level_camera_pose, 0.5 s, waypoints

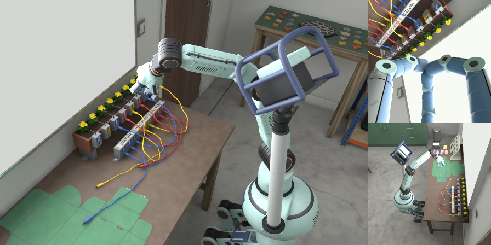R -108 741 1028, -43 82 37, -86 -50 9, 0, tips 0 -9 138, 7 -1 128, -6 0 127. Base. Camera 1228, 5 65 75, 100 -8 0
R473685507457582537414450509000t500500500i500500500m500500500 B500500500

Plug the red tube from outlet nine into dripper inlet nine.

R482707548469582548420450533000t500507492i500502504m497502504
